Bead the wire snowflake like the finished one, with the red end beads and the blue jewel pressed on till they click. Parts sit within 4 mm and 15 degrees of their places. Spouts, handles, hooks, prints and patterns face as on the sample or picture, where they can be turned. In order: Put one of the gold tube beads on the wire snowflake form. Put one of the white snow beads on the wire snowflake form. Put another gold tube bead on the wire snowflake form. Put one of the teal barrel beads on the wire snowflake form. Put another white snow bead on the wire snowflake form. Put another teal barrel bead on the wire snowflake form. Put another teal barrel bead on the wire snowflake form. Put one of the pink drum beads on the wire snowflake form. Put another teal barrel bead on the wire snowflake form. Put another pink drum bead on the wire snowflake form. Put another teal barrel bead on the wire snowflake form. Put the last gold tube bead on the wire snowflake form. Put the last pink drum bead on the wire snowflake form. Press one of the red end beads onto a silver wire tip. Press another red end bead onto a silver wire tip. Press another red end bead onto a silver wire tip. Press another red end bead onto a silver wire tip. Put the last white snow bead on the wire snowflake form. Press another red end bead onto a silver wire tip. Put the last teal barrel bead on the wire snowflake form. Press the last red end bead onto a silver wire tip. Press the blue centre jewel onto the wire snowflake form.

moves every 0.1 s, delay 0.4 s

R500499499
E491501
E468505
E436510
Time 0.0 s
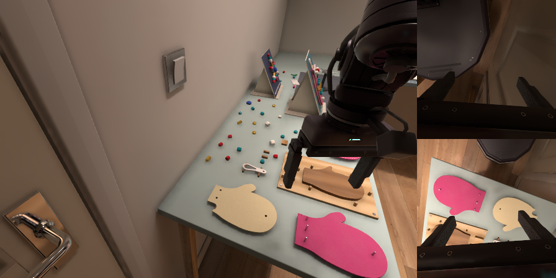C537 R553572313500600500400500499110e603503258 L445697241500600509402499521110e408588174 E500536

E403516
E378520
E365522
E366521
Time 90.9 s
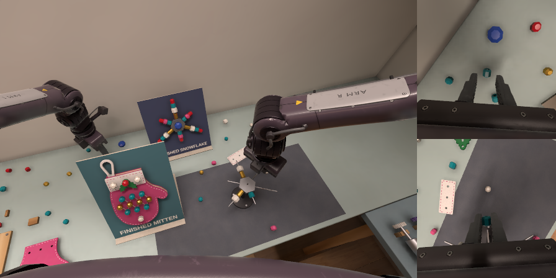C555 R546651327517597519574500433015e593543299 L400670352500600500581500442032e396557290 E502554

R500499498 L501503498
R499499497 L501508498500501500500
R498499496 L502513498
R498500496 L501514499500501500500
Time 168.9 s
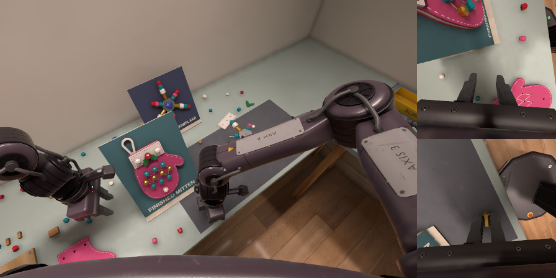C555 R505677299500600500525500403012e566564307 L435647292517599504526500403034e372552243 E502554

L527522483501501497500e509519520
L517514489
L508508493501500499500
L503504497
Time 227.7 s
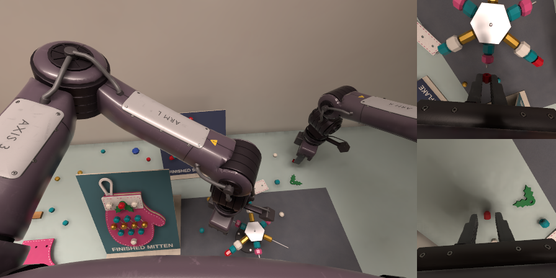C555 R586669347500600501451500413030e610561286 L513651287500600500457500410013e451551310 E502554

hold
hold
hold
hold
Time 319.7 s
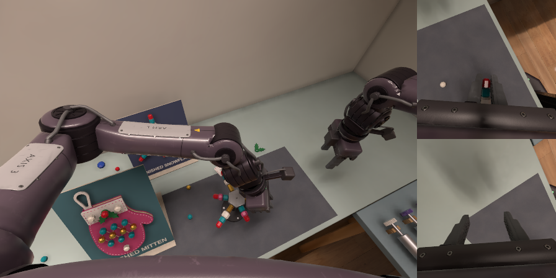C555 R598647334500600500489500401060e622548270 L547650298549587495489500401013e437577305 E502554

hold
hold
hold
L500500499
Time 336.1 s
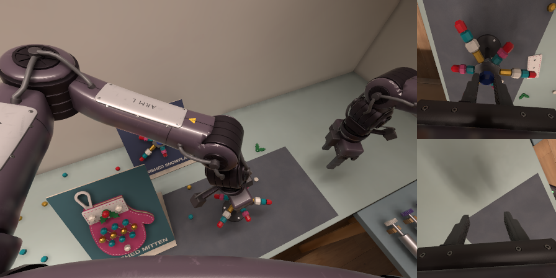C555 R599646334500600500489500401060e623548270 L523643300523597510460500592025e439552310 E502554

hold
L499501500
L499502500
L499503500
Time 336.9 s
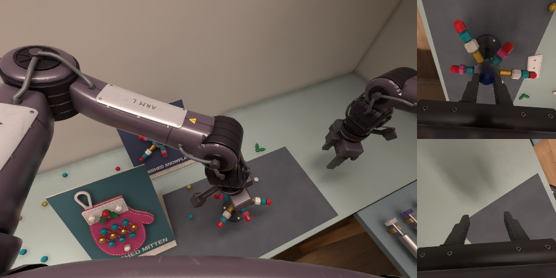C555 R599646334500600500489500401060e623548270 L523644301523597510460500592025e439552310 E502554

L499505499
L499506499
L499509499
L499512499
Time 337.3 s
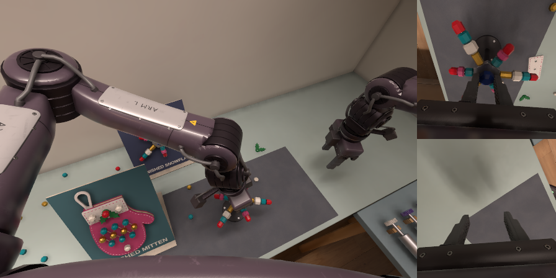C555 R599646334500600500489500401060e623548270 L523646301523597510460500592025e439553310 E502554

L499515499
L499515500
L498515500
hold
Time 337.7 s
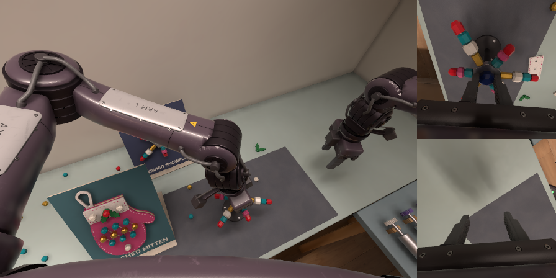C555 R599646334500600501489501401060e624548271 L524646301524596511460499592025e440554311 E502554

hold
hold
hold
hold
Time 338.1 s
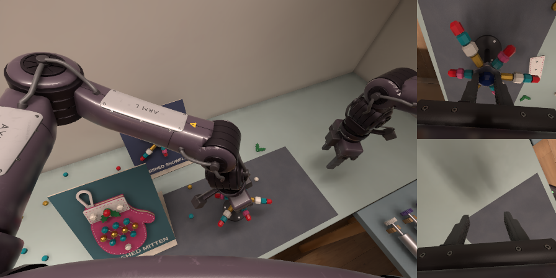C555 R599646335500600500489501401060e624548272 L524647302525596511460500592026e440555311 E502554

hold
L498510499
L498506499
L498503499
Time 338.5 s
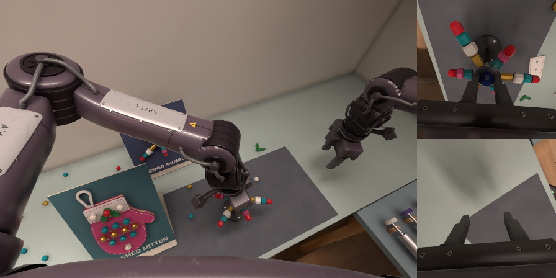C555 R599646335500600500489500401060e624548272 L524647302525596511460500592025e440555311 E502554

L498500499
L498499499
L498498499
hold
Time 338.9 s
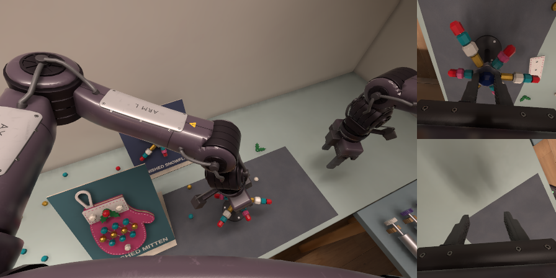C555 R599646334500600500489500401060e623548271 L524647301524596511460500592025e439555310 E502554

hold
hold
hold
L498499499500500500510
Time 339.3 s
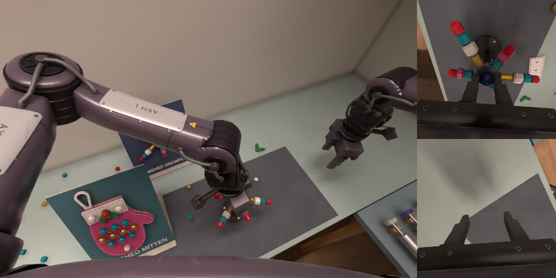C555 R599646334500600500489500401060e623548270 L523647300524597511460500592025e439555310 E502554

L498499499500500500508
hold
hold
hold
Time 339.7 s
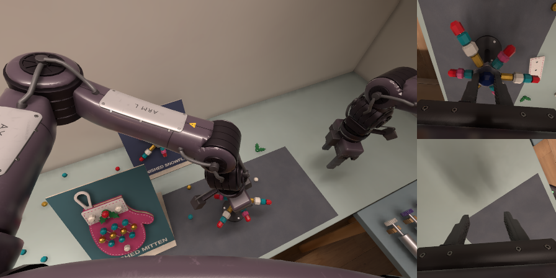C555 R599646334500600500489500401060e623547270 L523647300524597511460500592025e439555310 E502554

L499500499
hold
hold
hold
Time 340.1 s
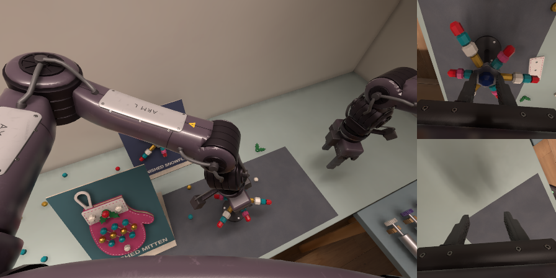C555 R599646334500600500489500401060e623548270 L523647301524597511460500592033e439555310 E502554

L499499499
hold
hold
hold
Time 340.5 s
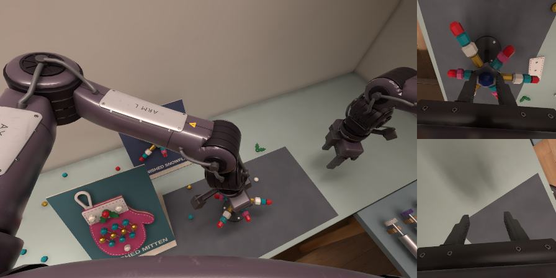C555 R599646334500600500489500401060e623548270 L523647301524597510460500592033e439555310 E502554

hold
hold
hold
hold
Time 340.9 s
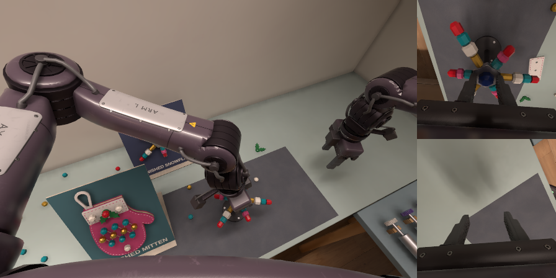C555 R599646334500600500489500401060e623548270 L523647301524597510460500592033e439555310 E502554

hold
hold
hold
L498494499
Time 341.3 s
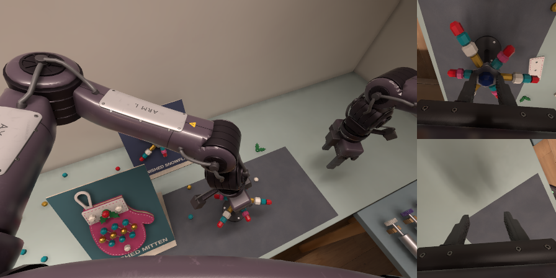C555 R599646334500600500489500401060e623548270 L523647301524597510460500592033e439555310 E502554

L497487500e498490500
Re497499503 L494479504499499502500e497484500
L489472509498499504527e496481500
Re499502503 L482465516496500508500e498475498
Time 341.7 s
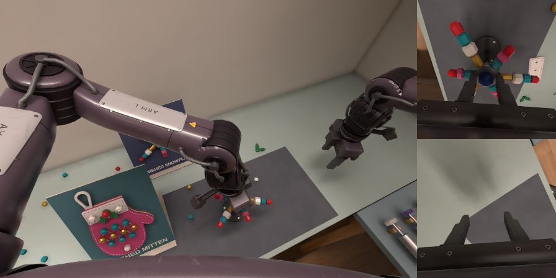C555 R599646334500600500489500401060e623548270 L523647301524597510460500592033e439555310 E502554

L478461522495501512500e504462497
L478464523494500513500e510455494
L481469520495500511500e511456492
L484480516497500507500e508467492
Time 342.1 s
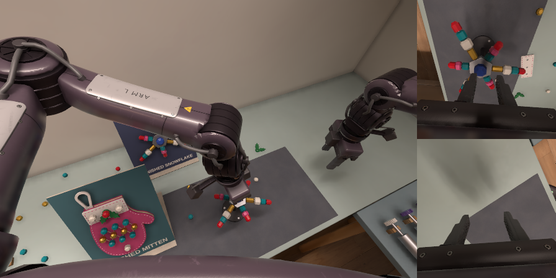C555 R599647334500600500489500401060e623548270 L520637304519598508460500591033e437549310 E502554

L488489512499500504500e505477493
L492497507e503491497
L496502503e502499500
hold
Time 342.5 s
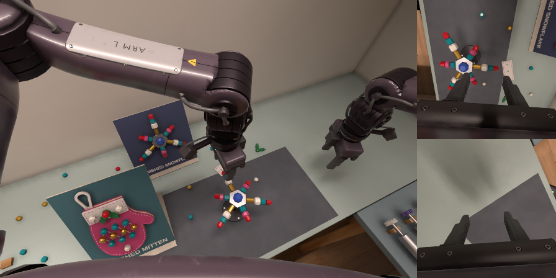C555 R599647334500600500489500401060e623548270 L511623313502600501460500592060e439531307 E502554

hold
L499500498
hold
hold
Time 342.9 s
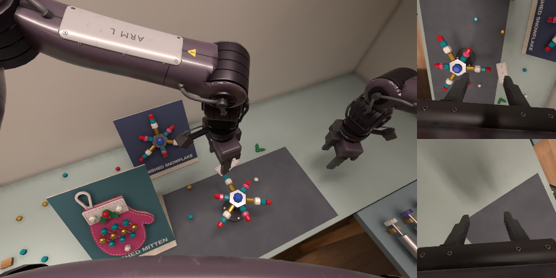C555 R599647334500600500489500401060e623548270 L509622317500600500460500592060e440525306 E502554

hold
hold
hold
hold
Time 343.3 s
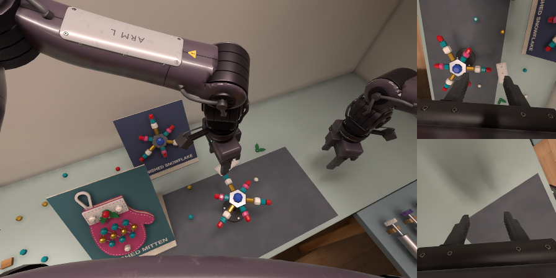C555 R599647334500600500489500401060e623548270 L508622316500600500460500592060e440525306 E502554

hold
hold
hold
hold
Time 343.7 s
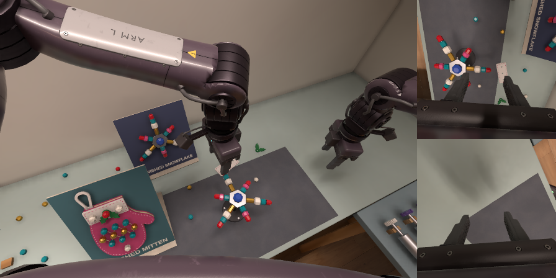C555 R599647334500600500489500401060e623548270 L508622316500600500460500592060e440525306 E502554

hold
hold
hold
hold
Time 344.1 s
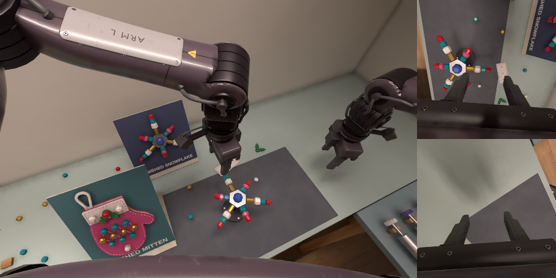C555 R599647334500600500489500401060e623548270 L508622316500600500460500592060e440525306 E502554

hold
hold
hold
hold
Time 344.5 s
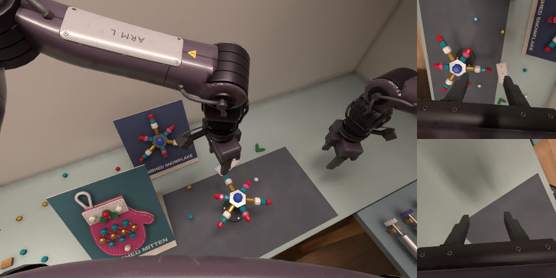C555 R599647334500600500489500401060e623548270 L508622316500600500460500592060e440525306 E502554

hold
hold
hold
hold
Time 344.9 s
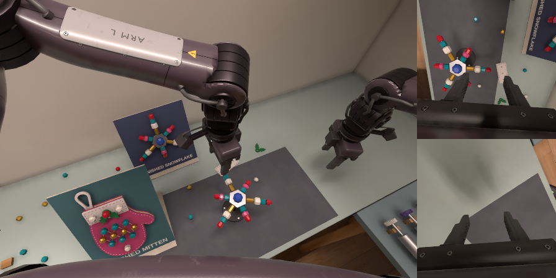C555 R599647334500600500489500401060e623548270 L508622316500600500460500592060e440525306 E502554

hold
hold
hold
hold
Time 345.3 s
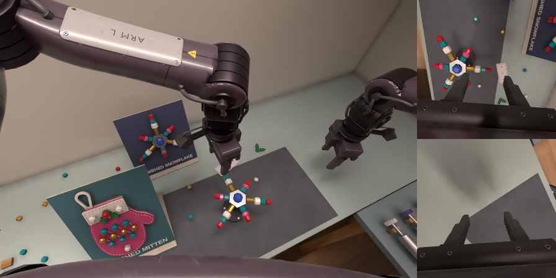C555 R599647334500600500489500401060e623548270 L508622316500600500460500592060e440525306 E502554

hold
hold
hold
hold
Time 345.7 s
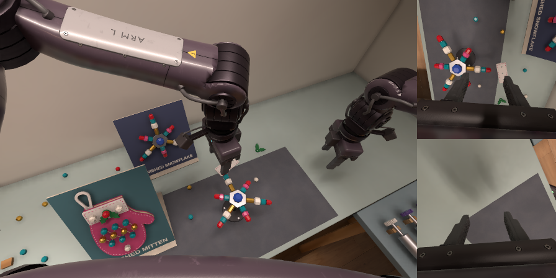C555 R599647334500600500489500401060e623548270 L508622316500600500460500592060e440525306 E502554

hold
hold
hold
hold
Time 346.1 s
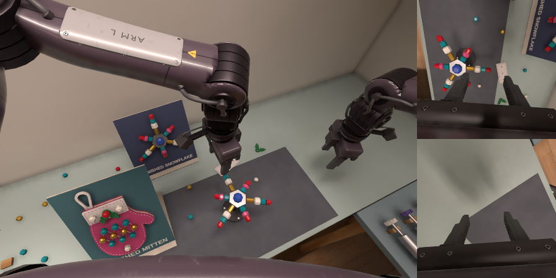C555 R599647334500600500489500401060e623548270 L508622316500600500460500592060e440525306 E502554

hold
hold
hold
hold
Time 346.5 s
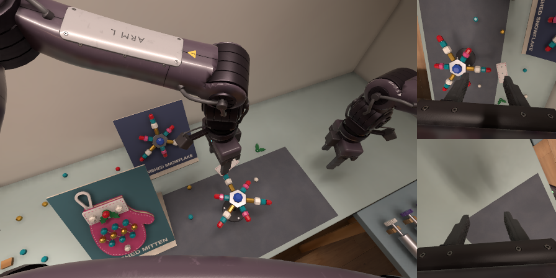C555 R599647334500600500489500401060e623548270 L508622316500600500460500592060e440525306 E502554

hold
hold
hold
hold
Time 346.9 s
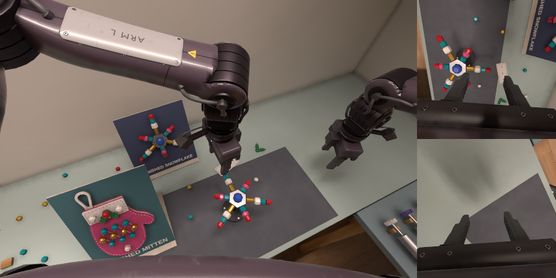C555 R599647334500600500489500401060e623548270 L508622316500600500460500592060e440525306 E502554

hold
hold
hold
hold
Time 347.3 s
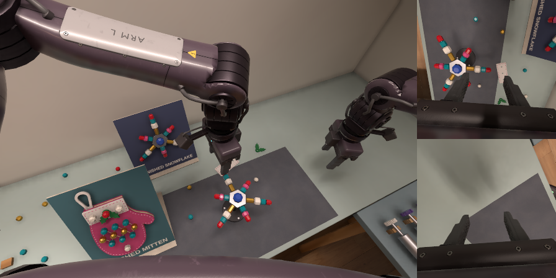C555 R599647334500600500489500401060e623548270 L508622316500600500460500592060e440525306 E502554

hold
hold
hold
hold
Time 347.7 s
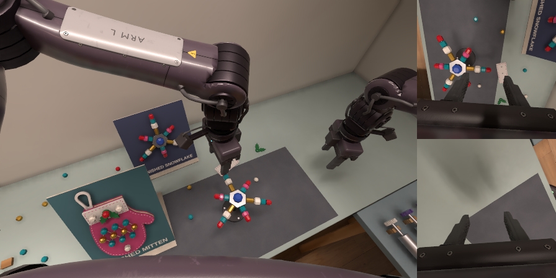C555 R599647334500600500489500401060e623548270 L508622316500600500460500592060e440525306 E502554

hold
hold
hold
hold
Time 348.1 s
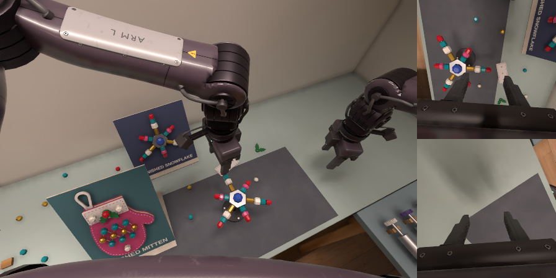C555 R599647334500600500489500401060e623548270 L508622316500600500460500592060e440525306 E502554

hold
hold
hold
hold
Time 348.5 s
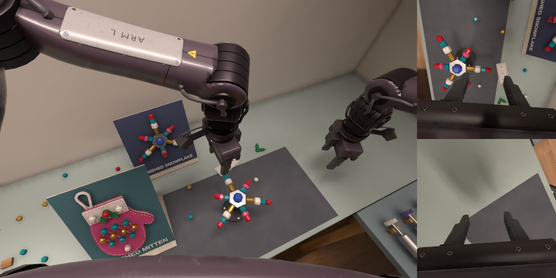C555 R599647334500600500489500401060e623548270 L508622316500600500460500592060e440525306 E502554

hold
hold
hold
hold
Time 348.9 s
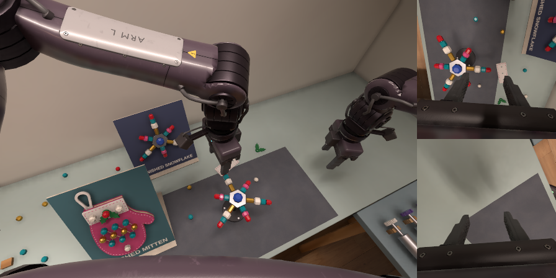C555 R599647334500600500489500401060e623548270 L508622316500600500460500592060e440525306 E502554

hold
hold
hold
hold
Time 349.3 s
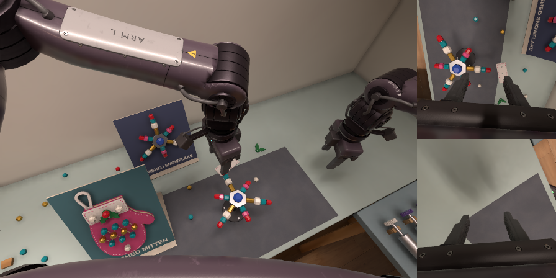C555 R599647334500600500489500401060e623548270 L508622316500600500460500592060e440525306 E502554

hold
hold
hold
hold
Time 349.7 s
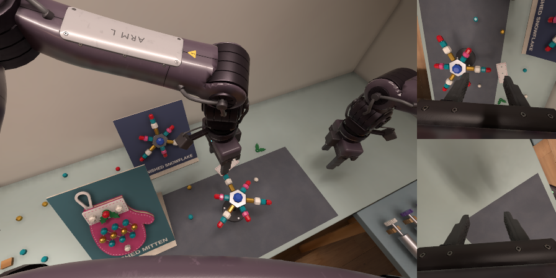C555 R599647334500600500489500401060e623548270 L508622316500600500460500592060e440525306 E502554

hold
hold
hold
hold
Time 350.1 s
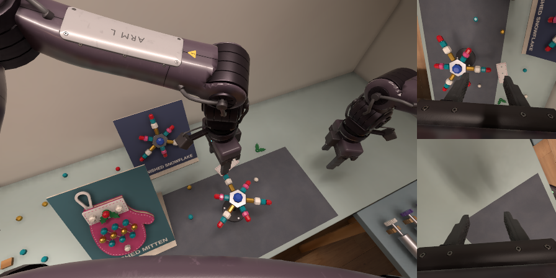C555 R599647334500600500489500401060e623548270 L508622316500600500460500592060e440525306 E502554

hold
hold
hold
hold
